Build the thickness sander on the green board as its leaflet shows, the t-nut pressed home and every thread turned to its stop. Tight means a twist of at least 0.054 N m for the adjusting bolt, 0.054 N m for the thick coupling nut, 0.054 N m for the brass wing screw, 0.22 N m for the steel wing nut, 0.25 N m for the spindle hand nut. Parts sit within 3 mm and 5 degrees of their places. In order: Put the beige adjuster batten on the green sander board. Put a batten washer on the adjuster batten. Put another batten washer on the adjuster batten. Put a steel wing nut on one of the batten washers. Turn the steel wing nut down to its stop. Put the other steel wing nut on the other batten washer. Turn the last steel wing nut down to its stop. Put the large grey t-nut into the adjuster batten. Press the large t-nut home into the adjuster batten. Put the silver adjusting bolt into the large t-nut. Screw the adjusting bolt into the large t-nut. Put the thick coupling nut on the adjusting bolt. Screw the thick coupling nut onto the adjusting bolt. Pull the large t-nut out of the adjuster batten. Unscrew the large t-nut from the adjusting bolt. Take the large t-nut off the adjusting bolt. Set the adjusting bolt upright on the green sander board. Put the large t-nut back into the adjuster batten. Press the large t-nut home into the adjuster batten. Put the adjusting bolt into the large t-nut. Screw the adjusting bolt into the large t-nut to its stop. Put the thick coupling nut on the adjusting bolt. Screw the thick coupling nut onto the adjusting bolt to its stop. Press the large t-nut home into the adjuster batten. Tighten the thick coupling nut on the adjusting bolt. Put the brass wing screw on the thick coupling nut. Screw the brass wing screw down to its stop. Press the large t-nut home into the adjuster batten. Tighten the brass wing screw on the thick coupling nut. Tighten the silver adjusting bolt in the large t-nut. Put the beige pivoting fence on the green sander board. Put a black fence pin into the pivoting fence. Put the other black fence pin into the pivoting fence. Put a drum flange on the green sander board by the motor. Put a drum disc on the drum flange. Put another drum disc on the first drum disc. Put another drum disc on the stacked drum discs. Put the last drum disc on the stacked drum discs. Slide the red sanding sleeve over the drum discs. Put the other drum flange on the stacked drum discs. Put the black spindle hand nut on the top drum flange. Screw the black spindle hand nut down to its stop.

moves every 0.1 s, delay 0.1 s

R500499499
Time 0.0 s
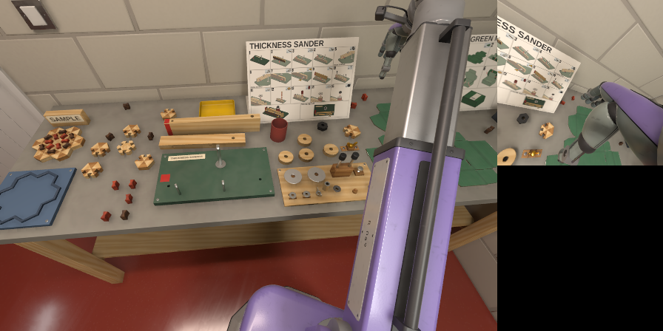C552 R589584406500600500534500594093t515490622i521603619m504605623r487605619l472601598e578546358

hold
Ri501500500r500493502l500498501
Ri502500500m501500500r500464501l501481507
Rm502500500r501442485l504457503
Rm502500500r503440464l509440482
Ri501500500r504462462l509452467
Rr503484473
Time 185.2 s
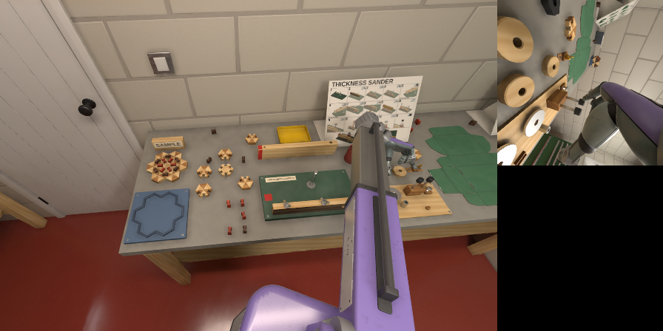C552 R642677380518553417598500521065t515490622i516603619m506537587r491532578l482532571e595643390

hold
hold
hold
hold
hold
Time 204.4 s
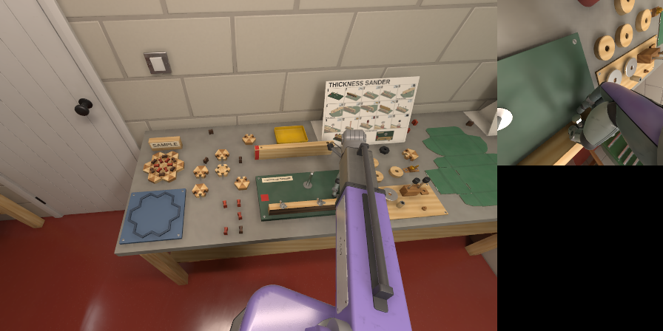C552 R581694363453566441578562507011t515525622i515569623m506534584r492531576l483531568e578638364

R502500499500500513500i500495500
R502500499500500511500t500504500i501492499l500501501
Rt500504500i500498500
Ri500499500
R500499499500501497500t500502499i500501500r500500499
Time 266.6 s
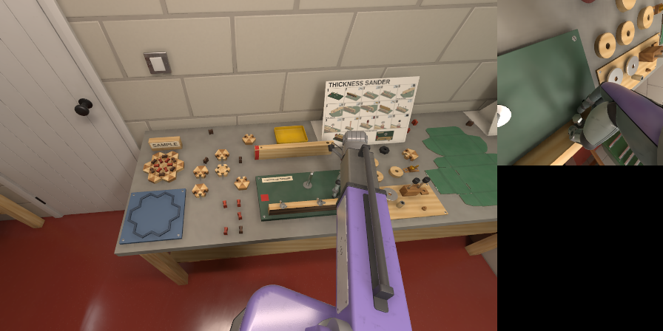C552 R581694362451564441576565506011t515526622i515570623m506535585r492531578l482532570e578638362

R502500499t500504500i500497500
Rt500504500i500498500
Rt500504500
R500498499501500491500i500497500
R498497499502500474500
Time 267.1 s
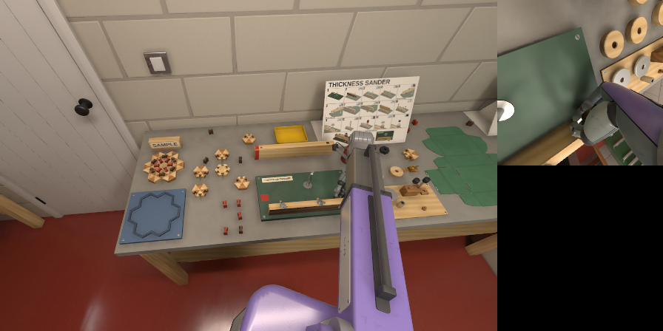C552 R581694362445559441570571506002t515533622i515564623m506536587r491531578l482532570e583639363

R495496498504501461500t501507498i501493499m500500498r500500497l500500499
R493497498507501456500t502513495i502488497m501498496r500499496l501499496
R493498497509501455500t502513495i502487497m501498496r500499496
R493499497510500454500t502513496i502487497m500498496r500499496l502499496
R493500498510499454500m500498496r500499496l502500496
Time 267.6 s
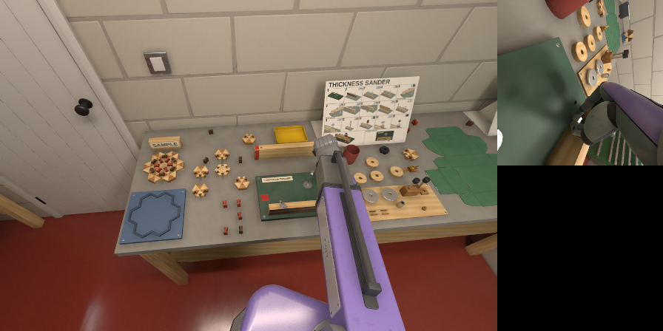C552 R581694361494586449599511508000t515534621i516561622m507534583r492530575l483531566e557640358

R493501498509499455500t501511496i501490497m500499496r500499496l501500496
R494502499507499464500t501509497i501493498m500499496r500499496l501499496
R497501499503499481500t501507498i501495499m500499496r500499496l500500497
Rt501505499i501496499r500499496
R500500499500500499500t501503499i500497499m500501499r500500498l500501501
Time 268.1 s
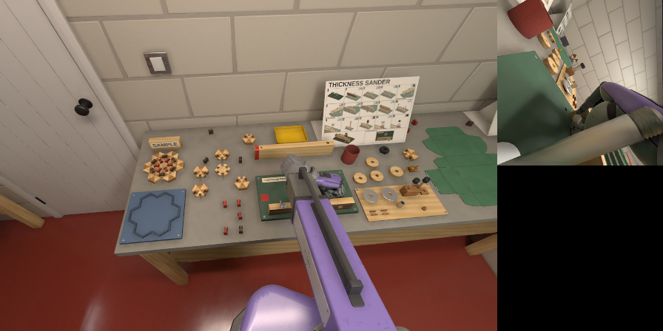C552 R580694361543580458590456508000t515534622i516562622m507532577r492529570l484530560e535656353

Ri500498499m500501502r500501500l500501504
Rt500502500i500498500m500502503r500501502l500501505
Ri500498500m500501503l500500502
Rt500501500i500499500m500500499r500500499l500500499
R502500499499500504500t500500499i500499500r500499498l500500498
R504499500496501521500t500499500i500501500l500500498
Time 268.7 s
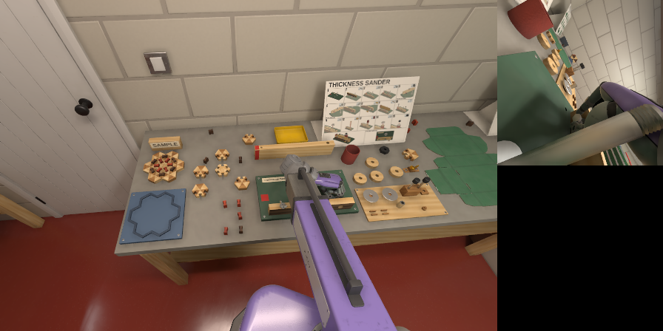C552 R580694361543580458589456508000t515534622i516564622m507534578r492529571l483531562e535657353

R507498500493501540500m500499499
R509498500490501550500t500498500i500501500
R509499501489500553500t500496500i499502500
R509500502490499553500t500494500i499505501m500501503r500501502l500500502
R508500501493499550500i500504500m500501505r500501503
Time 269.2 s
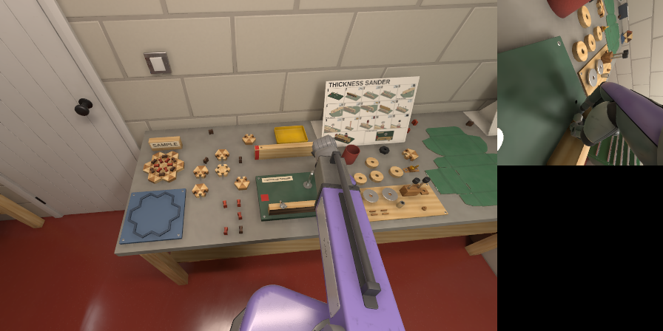C552 R581695361481581445596527508003t515531622i515566623m507533577r492529569l483531560e557641358

R506500500496500532500i500502500m500501505l500500506
R503499500499500514500m500501505r499502506l500501508
Rr499501503l500500503
Rm500501503r499501503l500501502
Rm500501502r500500502l500501502
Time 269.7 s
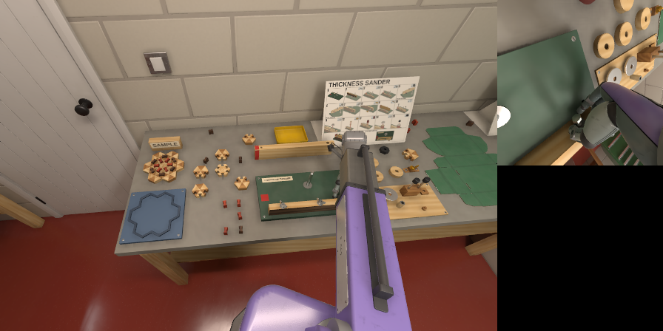C552 R581694362453566441579561507009t515527622i515569623m507534584r491531576l482531567e578638362

R501500499499500504500t501504500i500499500m499502502l500501504
R502501499499500511500t500506500i500498500
R502501499499500513500
R502500499499501508500t500504500i500497500m500500501
Ri500497500r500500499
R500499499i500497500
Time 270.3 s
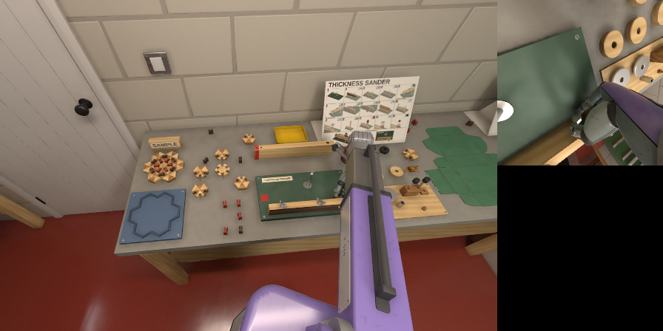C552 R581694362445559440570571506004t515532622i515566623m506536586r491531579l482532570e583639363

R499498499501500491500t500500499i500499500
R497497499503500474500t501505498i501496499m500500499r500500498l500500499
R495496498505500461500t501510497i501492499m500499496r500499496l501500497
R493497498507500456500t502514495i502488497m500498496r500499496l502499496
R493498498509501455500m500498496r500499496l502499496
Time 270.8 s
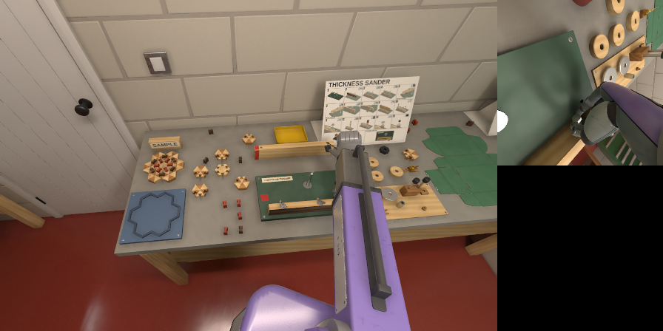C552 R581694362464574443587548507000t515534621i516563622m506536586r491531577l482532569e571638361

R493499498510500455500t502513496i502488497m501498496r500499496l501499496
R493500498510499455500m501498496r500499496l501499496
R494501498509499454500m500499496r500499496l501499496
R495501499507499464500m500499496r500499496l501500496
R498501499503499480500m500499496r500499496
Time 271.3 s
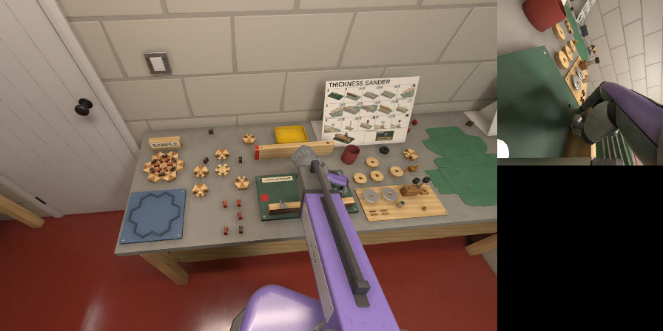C552 R580694361528585455596473508000t515535622i516562622m507533579r492529572l484530562e540650354

Rm500499496r500499496l500500498
R501500500500500499500m500499496r500499496l500500498
hold
Rt501510497i501491498m500500498
Rt500503499i500497499m500500501r500500501l500500501
R501500499499500504500t500499500i500501500
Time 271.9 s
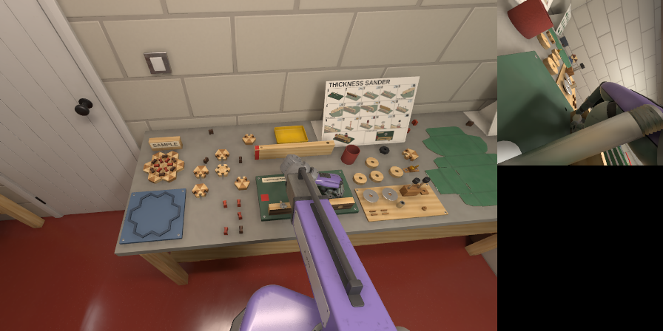C552 R580694361543580458589456508000t514535622i516563622m507532573r492528566l483530557e535657353

R504499499496501521500m500500502
R508498500493501539500t500499500
R510498501490501550500t500499500i501500500
R509499501489500552500t500497500i500502500
R508500501490499553500t501492499i500506500m500501503r500501503l500500502
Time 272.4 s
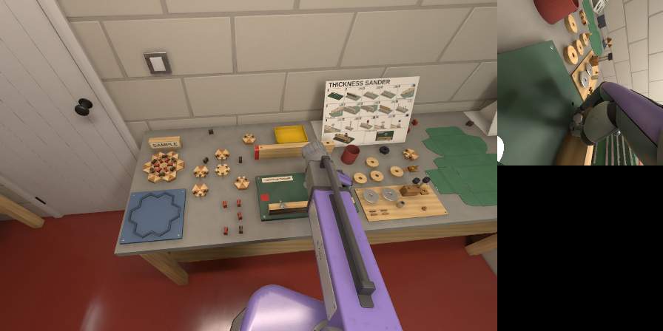C552 R581695361497586448599509509001t514532622i516564622m507532575r492528568l483530558e549644356

R508500501493499550500t501491499i499506500m500502505l500501505
R506500501496500533500t500494500m500502505r499502507l500500505
R503499500499500515500t500499500i499501500r499502506l500500506
Rm500501503l499500503
Rt500501500m500501503r500501503l499502507
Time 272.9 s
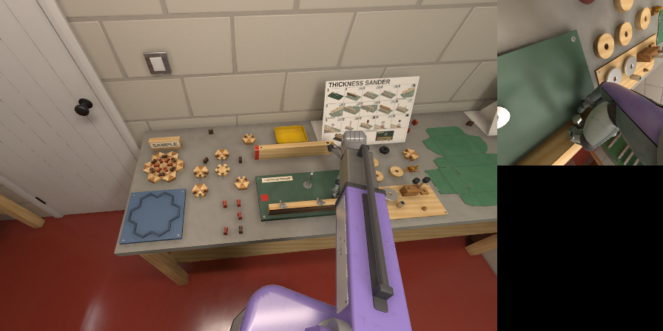C552 R581694362453566441579562507012t515524622i515570622m507534580r491530575l483530565e577638362

Rm500501503r500501502
Rm499501503l500501502
Ri500504500m499502504l500501502
R501500499499500505500t500503500i500501500
R502501499499500513500t500504500i500496500m500501502
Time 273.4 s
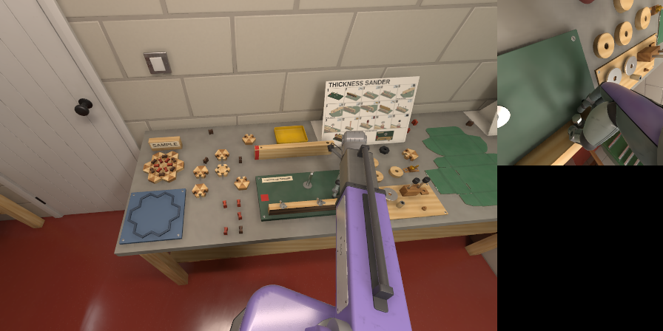C552 R581694362453566441578562507014t515525622i515572623m506536586r491531578l482532570e578638362

R502501499499500513500t500504500i500492500
R502500499t499504500i500493500
Rt500503500i500497500
R500499499500500499500t500503501i500498500
R499498499501500488500t500503500i500497499
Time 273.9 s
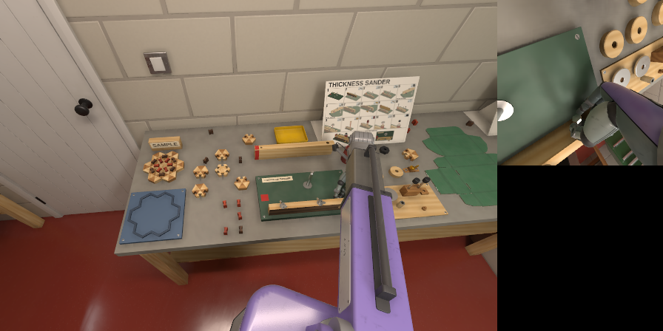C552 R581695361445559441570571506004t515531622i515565623m506536587r491531578l482532570e584639363

R497497499502500471500t501503499i501495499m500500499r500500499l501500500
R494496499505501459500t501508497i502491498m500499496r500499496l501499497
R493496498508501455500t501513495i502487497m500498496l501499496
R493497498510501455500m500498496r500499496l502499496
R493498498510500455500m500498496r500499496l502500496
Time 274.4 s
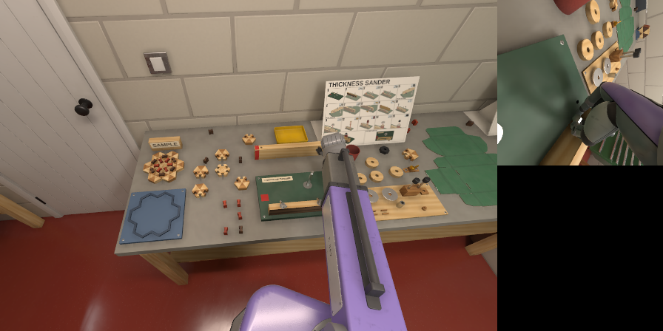C552 R581694361484583446597524508000t515534621i516561622m506535583r491531575l482531567e563639359

R493500498509499454500t502510497m501499496r500499496l502500496
R493501498508498455500m501499496r500499496l501499496
R495501499506498467500t502509497i501490497m500499496r500499496l500499496
R497501499504499484500t501507498i501492498m500499496r500499496l500499497
Rt501506498m500499496r500499496l500500498
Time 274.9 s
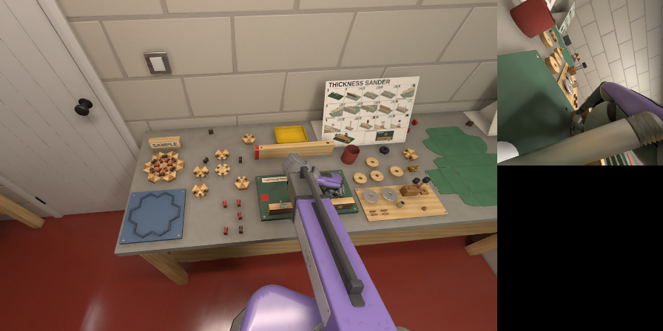C552 R580694361542580458590457508000t515534621i516561622m507533577r492529570l484530560e536655353

Rt502509497i502488497m500499496r500499496l500501498
Rt502510497i502487497m500499496r500500496
Rt501506498i501491498m500500498r500500498
Rt500501500i500498500m500500501r500500501l500499501
R502499499498500506500t500499500i500501500m500501503r500500502l500499501
